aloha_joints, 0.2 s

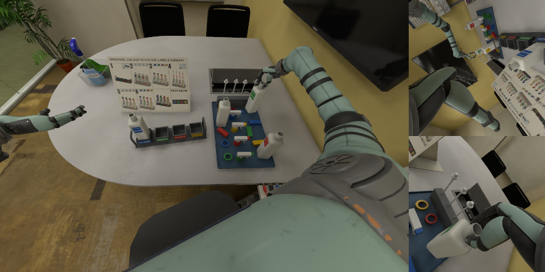R joints 25 66 0 75 89 -78 15, 523 -549 221, 0 0 -100, 100 0 0, 18, tips 13 24 104, 20 55 105, 5 54 105. L joints 29 72 -19 111 133 -42 -114, 516 223 341, 87 -35 -34, 37 93 0, 81, tips 13 10 103, 18 -89 104, 3 -90 105. Torso joints 284. Base. Head -24 53. Camera 103 -31 649, 49 -24 -84, -40 -92 3
[0.509, 1.251, -0.338, 1.933, 2.321, -0.726, -1.984, 1.00, 0.013, 0.010, 0.103, 0.018, -0.089, 0.104, 0.003, -0.090, 0.105, 0.439, 1.144, 0.000, 1.313, 1.548, -1.358, 0.263, 0.23, 0.013, 0.024, 0.104, 0.020, 0.055, 0.105, 0.005, 0.054, 0.105, 0.284, 0.000, 0.000, 0.000, -0.414, 0.918]

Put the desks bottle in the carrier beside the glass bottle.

[0.509, 1.250, -0.339, 1.932, 2.322, -0.727, -1.984, 1.00, 0.013, 0.010, 0.103, 0.018, -0.089, 0.104, 0.003, -0.090, 0.105, 0.508, 1.199, -0.015, 1.344, 1.631, -1.456, 0.317, 0.04, 0.014, 0.035, 0.100, 0.019, 0.048, 0.103, 0.005, 0.048, 0.102, 0.284, 0.000, 0.000, 0.000, -0.414, 0.918]
